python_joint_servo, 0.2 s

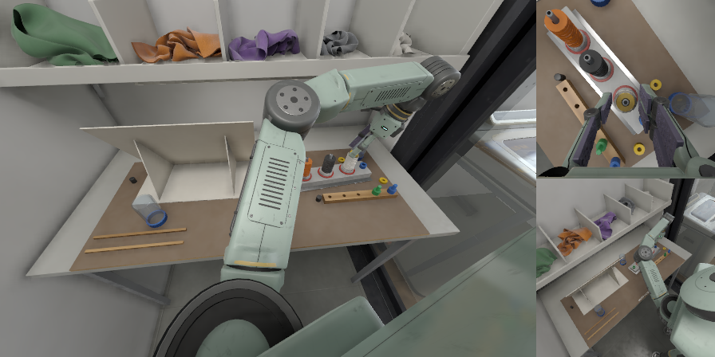R joints 29 115 99 70 79 105 -132, 549 -500 936, 28 21 -94, 59 -81 -1, 40. Torso joints 579. Base. Head -24 47. Camera 229 -32 1308, 62 -28 -73, -41 -91 0
arm.servo_j([0.514, 2.005, 1.723, 1.215, 1.376, 1.838, -2.295])
arm.gripper.move(0.040)
torso.move(0.579)
base.move(0.000, 0.000, 0.000)
head.move(-0.421, 0.821)

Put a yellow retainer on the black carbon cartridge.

arm.servo_j([0.515, 2.009, 1.720, 1.210, 1.374, 1.843, -2.292])
